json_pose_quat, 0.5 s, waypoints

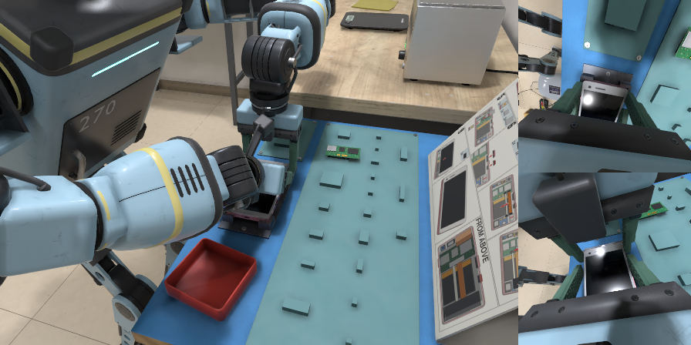R 430 25 28, -12 81 -58, 99 15 -1, 79. L 425 60 30, 0 0 -100, 99 14 0, 77. Base. Camera 689 -484 468, -37 70 -61, 89 45 -4
{"right": {"position": [0.430, 0.025, 0.028], "rotation": [0.351, -0.581, -0.671, -0.299], "gripper": 0.079}, "left": {"position": [0.425, 0.060, 0.030], "rotation": [0.003, -0.655, -0.756, 0.000], "gripper": 0.077}, "base": [0.000, 0.000, 0.000]}

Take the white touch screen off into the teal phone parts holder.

{"right": {"position": [0.430, 0.025, 0.021], "rotation": [0.350, -0.581, -0.671, -0.299], "gripper": 0.067}, "left": {"rotation": [0.002, -0.655, -0.755, 0.000], "gripper": 0.067}}
